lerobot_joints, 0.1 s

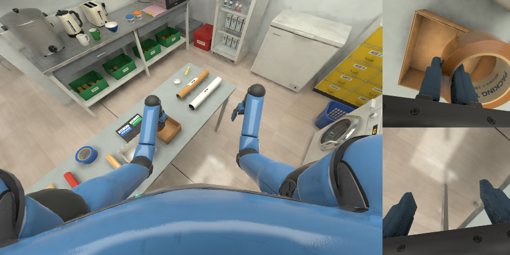R joints 17 21 93 0 -114 -17, 529 -350 195, 0 0 -100, 0 100 0, 94. L joints -8 21 84 0 -104 -22, 555 148 141, 0 0 -100, 50 86 0, 19. Torso joints 845. Base. Camera 97 -6 893, 49 -4 -87, -8 -100 0
{"right_j1.pos": 16.7, "right_j2.pos": 20.9, "right_j3.pos": 93.3, "right_j4.pos": 0.0, "right_j5.pos": -114.1, "right_j6.pos": -16.7, "right_grip.pos": 100, "left_j1.pos": -8.0, "left_j2.pos": 20.5, "left_j3.pos": 83.6, "left_j4.pos": 0.0, "left_j5.pos": -104.1, "left_j6.pos": -22.3, "left_grip.pos": 20, "t1.pos": 845.0, "forward.pos": 0.0, "left.pos": 0.0, "turn_left.pos": 0.0}

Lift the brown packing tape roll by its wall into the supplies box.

{"right_j1.pos": 16.7, "right_j2.pos": 20.9, "right_j3.pos": 93.2, "right_j4.pos": 0.0, "right_j5.pos": -114.1, "right_j6.pos": -16.7, "right_grip.pos": 100, "left_j1.pos": -10.6, "left_j2.pos": 23.3, "left_j3.pos": 78.4, "left_j4.pos": -0.2, "left_j5.pos": -101.6, "left_j6.pos": -19.8, "left_grip.pos": 0, "t1.pos": 845.0, "forward.pos": 0.0, "left.pos": -0.1, "turn_left.pos": 0.0}
